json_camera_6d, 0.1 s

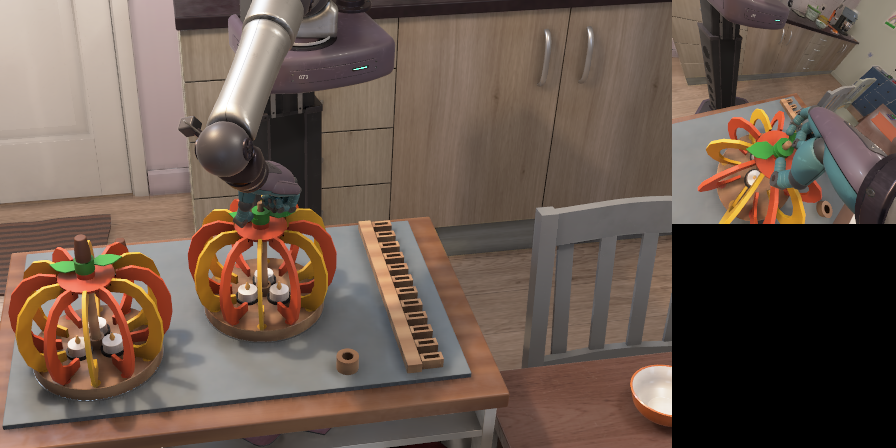R -120 -15 1614, -15 71 69, 67 -44 60, 24, tips 16 20 107, 16 74 107, 7 44 73, -10 41 63, -22 40 57. Base. Camera 1076, 1 -83 -56
{"arm": {"position": [-0.120, -0.015, 1.614], "rotation": [-0.727, -0.548, 0.415, 0.671, -0.439, 0.598], "gripper": 0.024, "thumb": [0.016, 0.020, 0.107], "index": [0.016, 0.074, 0.107], "middle": [0.007, 0.044, 0.073], "ring": [-0.010, 0.041, 0.063], "little": [-0.022, 0.040, 0.057]}, "base": [0.000, 0.000, 0.000]}

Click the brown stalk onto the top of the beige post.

{"arm": {"position": [-0.120, -0.025, 1.607], "rotation": [-0.727, -0.548, 0.415, 0.671, -0.438, 0.598], "gripper": 0.023, "thumb": [0.016, 0.020, 0.107], "index": [0.016, 0.074, 0.107], "middle": [0.007, 0.044, 0.074], "ring": [-0.010, 0.042, 0.064], "little": [-0.022, 0.040, 0.058]}, "base": [0.000, 0.000, 0.000]}
